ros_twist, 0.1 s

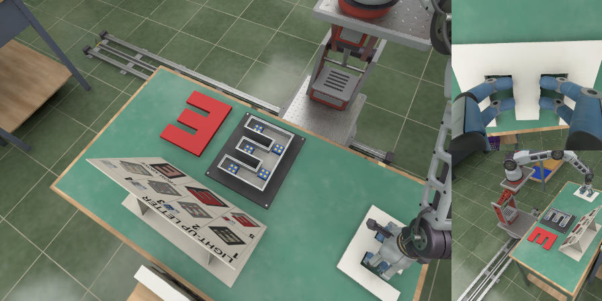R 741 340 6, -1 0 -100, -99 13 1, 38, tips 18 -27 131, 18 27 130, -18 27 130, -18 -27 130. Base. Camera 995 70 801, -35 -29 -89, -52 85 -7

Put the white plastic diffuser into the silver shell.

twist: {linear: {x: -0.018, y: -0.086, z: 0.133}, angular: {x: 0.00, y: 0.00, z: -0.61}}
gripper: {position: 0.023}
thumb: {thumb_x: 0.000, thumb_y: 0.000, thumb_z: 0.000}
index: {index_x: 0.000, index_y: -0.019, index_z: -0.007}
middle: {middle_x: 0.000, middle_y: 0.000, middle_z: 0.000}
ring: {ring_x: 0.000, ring_y: 0.016, ring_z: 0.000}
cmd_vel: {linear: {x: 0.000, y: 0.000}, angular: {z: 0.00}}
